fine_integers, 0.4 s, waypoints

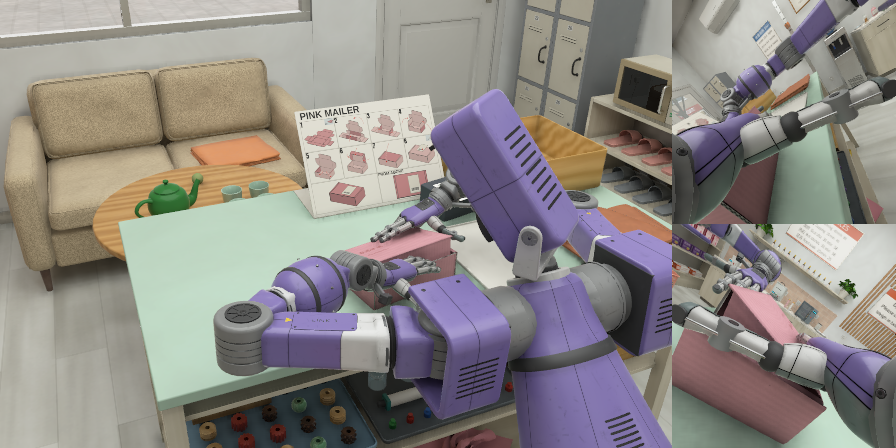R 612 -23 850, -4 33 -94, -13 93 34, 96, tips 122 1 31, 27 148 91, 4 154 101, -13 81 123. L 416 78 855, 13 -31 -94, -35 87 -34, 96, tips 122 -1 31, 26 -141 100, 4 -150 105, -18 -143 99. Base. Camera -591 642 1679, 81 -32 -48, -37 -93 -1
61210,-2297,85000,2055,-30715,-5338,9600,12151,74,3149,2696,14793,9089,418,15444,10084,-1250,8099,12273,41610,7772,85456,-5719,29752,-5169,9600,12218,-145,3150,2608,-14098,9973,414,-15046,10475,-1834,-14296,9863,0,0,0

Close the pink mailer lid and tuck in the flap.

61074,-2314,84040,2192,-30813,-4367,9600,12156,-10,3166,2473,13908,10155,913,14376,11118,-980,8375,11903,40410,7805,87011,-5815,29735,-5222,9600,12222,-121,3086,2609,-14014,10059,406,-15050,10469,-1879,-14257,10021,-3,7,0
